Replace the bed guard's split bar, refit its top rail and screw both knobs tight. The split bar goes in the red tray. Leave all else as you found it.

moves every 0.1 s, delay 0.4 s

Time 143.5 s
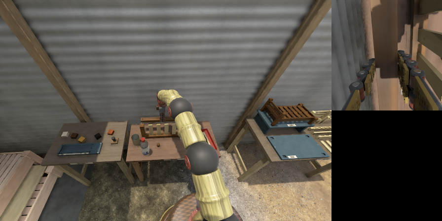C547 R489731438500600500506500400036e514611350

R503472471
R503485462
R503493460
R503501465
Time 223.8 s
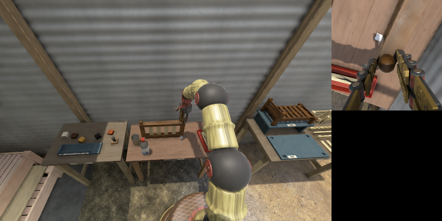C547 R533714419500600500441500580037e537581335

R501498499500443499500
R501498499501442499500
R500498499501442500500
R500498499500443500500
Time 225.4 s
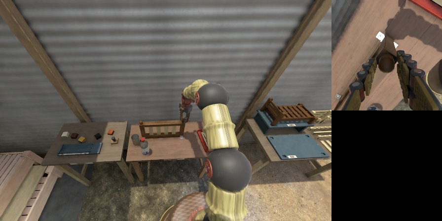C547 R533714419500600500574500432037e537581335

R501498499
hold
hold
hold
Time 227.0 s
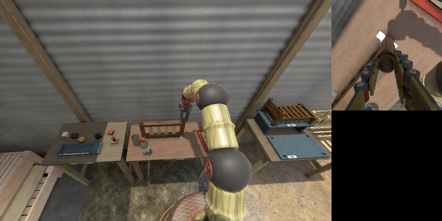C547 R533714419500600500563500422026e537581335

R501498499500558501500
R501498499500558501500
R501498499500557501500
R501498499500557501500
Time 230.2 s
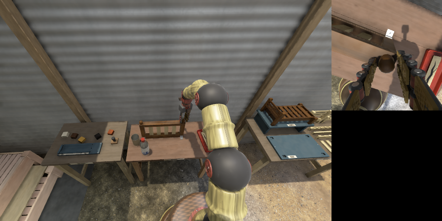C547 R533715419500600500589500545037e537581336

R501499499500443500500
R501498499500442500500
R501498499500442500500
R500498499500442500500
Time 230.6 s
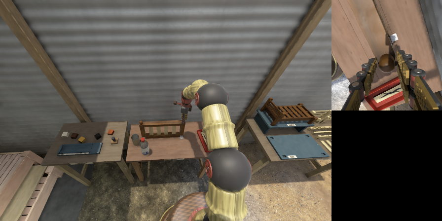C547 R533714419500600500519500598037e537581335

R500498499501442500500
R500498499501443500500
R501498498500443499500
R501498499500442499500
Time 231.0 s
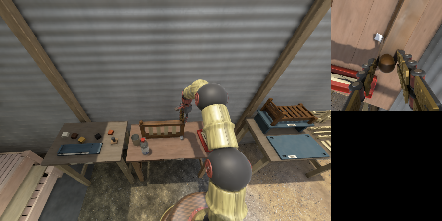C547 R533715419500600500441500580037e537581335

R501499499500442500500
R501499499500443500500
R501498499501443500500
R500498499501442499500
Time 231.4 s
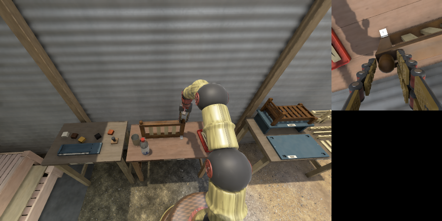C547 R533714419500600500401500510037e537581335

R500498499501442499500
R500498499500442500500
R500498499500443500500
R501499499500443499500
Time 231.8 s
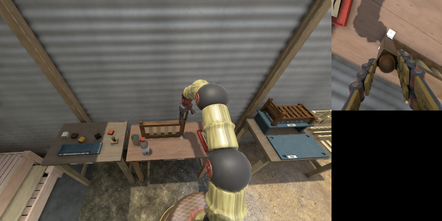C547 R533715419500600499419500441037e537581335

R501499499501442499500
R500498499500442500500
R500498498500442500500
R500498499500444500500
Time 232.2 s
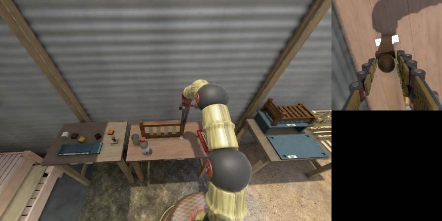C547 R533714419500600500500500400037e537581335

R501498499500451500500
R501498499501461500480
R501499499501477500500
R500498498500491500500
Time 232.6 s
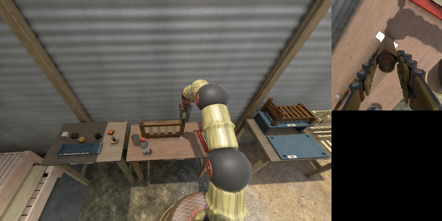C547 R533715419500600500574500433037e537581335

R500498499500498500500
hold
hold
hold
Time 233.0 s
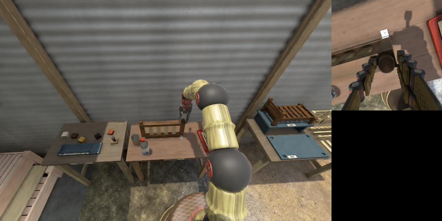C547 R533715419500600500598500483037e537581335

hold
hold
R501498499500511500500
R501498499500525500500
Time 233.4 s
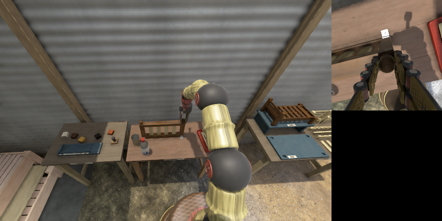C547 R533715419500600500599500485027e537581335

R501498499500540500500
R501498499500551500500
R501498499500556501500
R501498499500558501500
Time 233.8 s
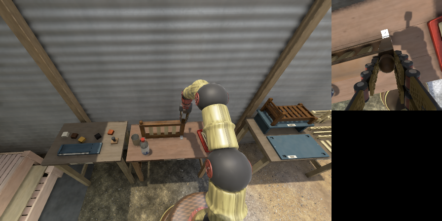C547 R533715419500600500598500479026e537581335

R501498499500558501500
R501498499500558501500
R501498499500558501500
R501498499500558501500
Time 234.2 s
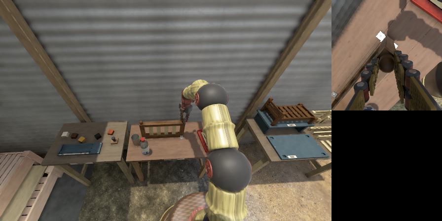C547 R533715419500600500563500422026e537581335

R501498499500557501500
R501498499500557501500
R501498499500558501500
R501498499500558501500
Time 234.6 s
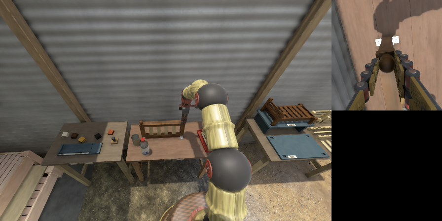C547 R533715419501600500484500401026e537581335

R501498499501558501500
R500498499501558501500
R500498499501558501500
R500498499501557501500
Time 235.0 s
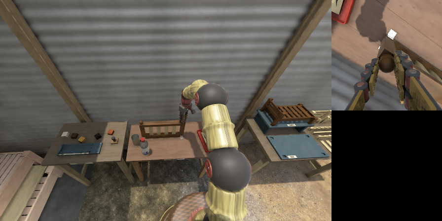C547 R533715419501600500417501445026e537581335

R501498499501557501500
R501498499501558501500
R501498499501558501500
R501498499501558501500
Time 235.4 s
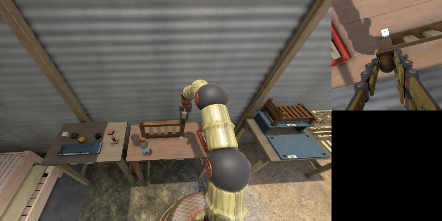C547 R533715419501600499403501525026e537581335

R501498499501558501500
R501498499502558501500
R501498499502557501500
R501498499501557500500
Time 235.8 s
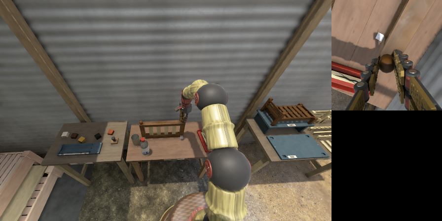C547 R533715419501600499453501588026e537582336

R501498499501558500500
R501498499501556500500
R501498499501547500500
R501498499501535500510
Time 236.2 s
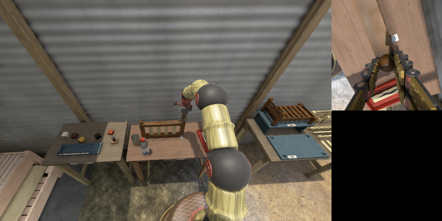C547 R533715419500600499534501594026e537582335

R501498499500519500500
hold
hold
R501499499501497500500
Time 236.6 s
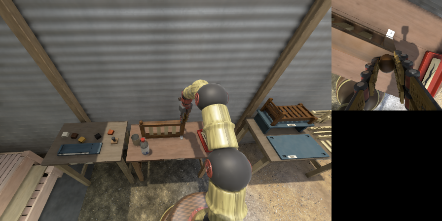C547 R533715419500600500590501543026e537581335

R500499499501491500500
R500498499500482500500
R500498499500466499500
R500499499500451499500
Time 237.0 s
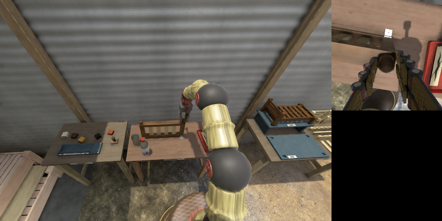C547 R533715419500600499596500527036e537581335

R500499498500444500500
R500498499500443500500
R501498499500442500500
R501498499500442500500
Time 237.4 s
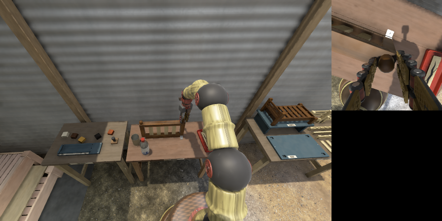C547 R533715419500600500589500545036e537581335

R501498499500442500500
R500498499501443500500
R500498499501443500500
R501498498500442499500
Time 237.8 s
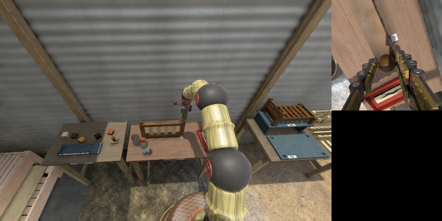C547 R533715419500600500520500598036e537581335

R501498499500442499500
R500499499500442500500
R500499499500443500500
R501498499500443500500
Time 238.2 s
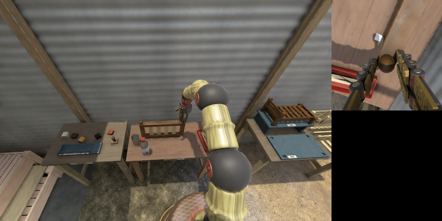C547 R533715419500600500441500581036e537581335

R501498499501442500500
R501498499501442500500
R500498499500442499500
R500498499500442499500
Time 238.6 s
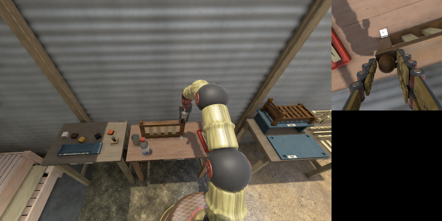C547 R533715419500600500401500510036e537581335

R500499499500443499500
R501499499501443500500
R500498499501442500500
R501498498500442500500
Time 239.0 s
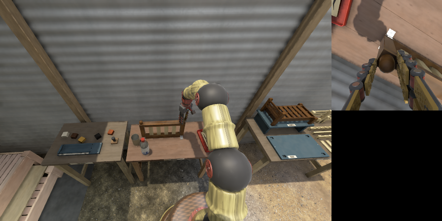C547 R533715419500600500426500433036e537581335

R500498499500443499500
R500498499500443499500
R500498499500442500500
R501498499500443500500
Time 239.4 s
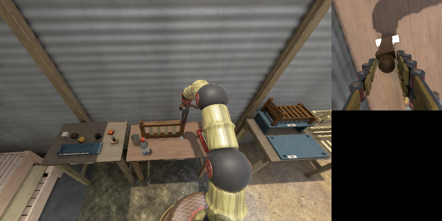C547 R533715419500600500500500400036e537581335

R501499499501451500500
R500499499501461500480
R500498498500477500500
R500498499500491500500
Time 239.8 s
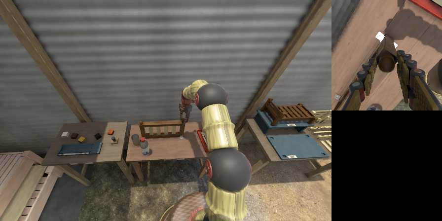C547 R533715419500600499574499433036e537581335

R501498499500498500500
hold
hold
hold
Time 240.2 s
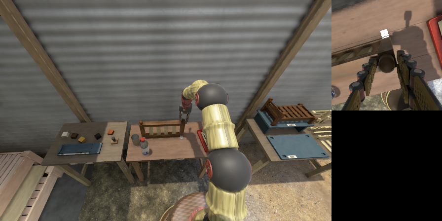C547 R533715419500600500599500483036e537581335

hold
hold
R501498499500511500500
R501498499500523500500
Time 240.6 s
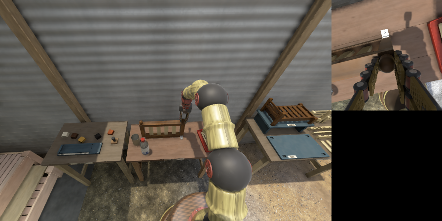C547 R533715419500600500599500485027e537581335

R501498499500536500500
R501498499500546500500
R501498499500551501500
R501498499500553501500
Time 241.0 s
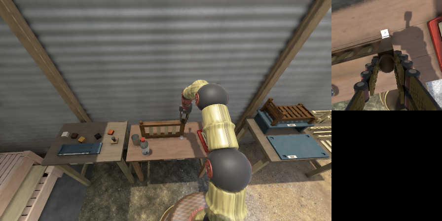C547 R533715419500600500598500479026e537581335

R501498499500554500500
R501498498500554500500
R500498498499554500500
R499499499499554500500
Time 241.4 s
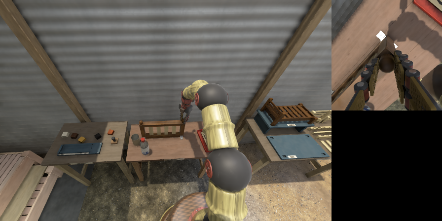C547 R533715419500600500569500427026e537581335

R500499499500555501500
R501499499501555501500
R500498499500555501500
R500498499499554501500
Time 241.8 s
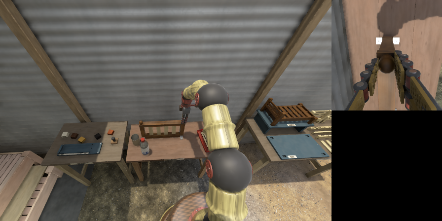C547 R533715419500600500500500400027e537581335

R500499499499550501500
R501498499501546500500
R500498499500541501500
R500498500500538501500
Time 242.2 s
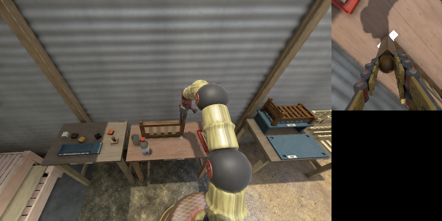C547 R533715419500600500431500427027e537581335

R500498501500534501500
R501498501500532501500
R501498499500530501500
R501498499501528500500
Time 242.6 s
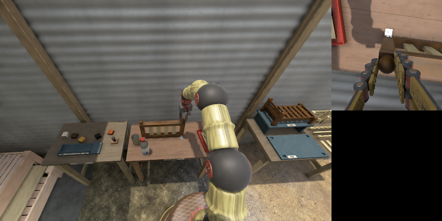C547 R533715419501600500401501484027e537581336

R500498499501524500500
R500498499500519501500
R500498499500511501500
R501498500500505501500
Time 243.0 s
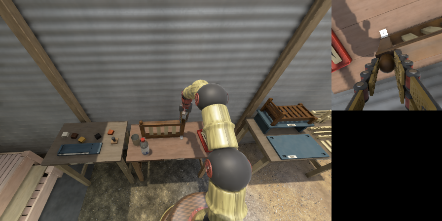C547 R533715419500600499404500528027e537582335

hold
hold
R501498499501509501500
R501498499501516501500
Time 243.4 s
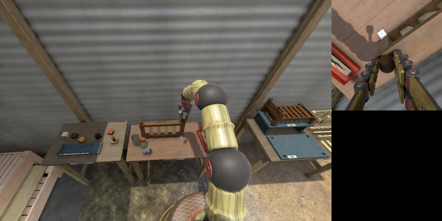C547 R533715419501600500414501551026e537581335

R501498500500519501500
R501498500500518501500
R501498500501513501500
hold
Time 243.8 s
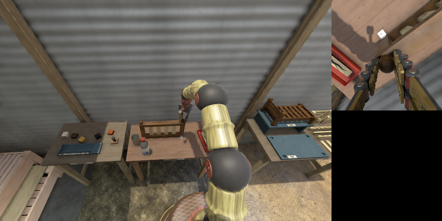C547 R533715419501600499415501552026e537582336

hold
R501498500500501500517
hold
hold
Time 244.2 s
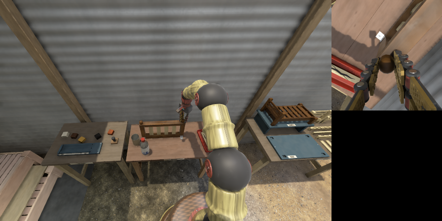C547 R533715419500600499430500571026e537582335

hold
hold
hold
R501499498
hold
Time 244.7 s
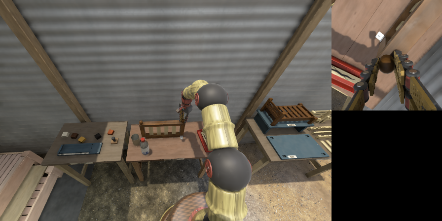C547 R533715419500600499431500572028e537582336

hold
hold
R500494499
R500487499500500500540
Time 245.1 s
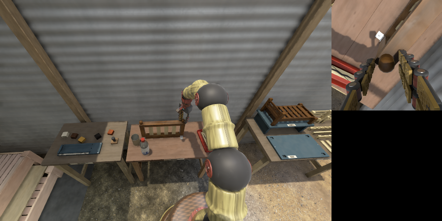C547 R533715419500600500431500573043e537582335

R500477499501500500540
R501469498501500500540
R501462499500500500540
R501461499499500500540
R500465499500500500540
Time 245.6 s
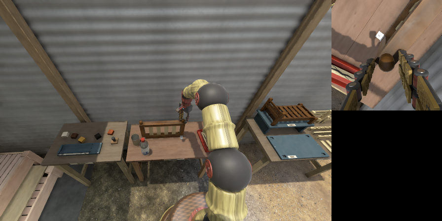C547 R533713419500600500431500573043e537580335

R500471499500500500540
R500479499499500500540
R501486500499500500540
R501494499500500500539
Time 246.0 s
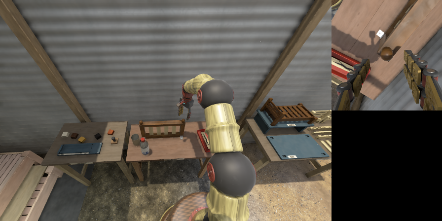C547 R533699419500600500431500573066e537573330

hold
hold
hold
hold
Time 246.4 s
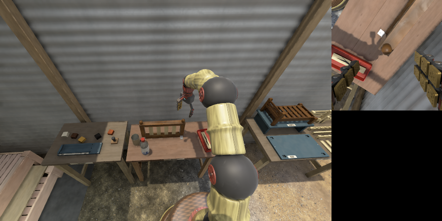C547 R533690420500600500431500573097e538570328

hold
hold
hold
hold
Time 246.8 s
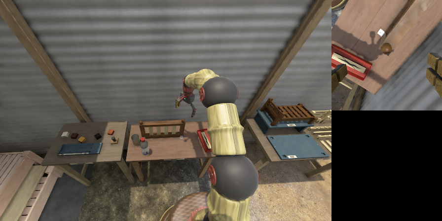C547 R533690419500600500431500573132e538569327

hold
hold
hold
hold
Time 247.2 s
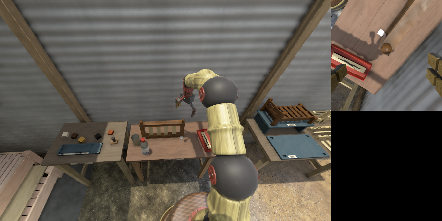C547 R533690419500600500431500573132e538569327

hold
hold
hold
hold
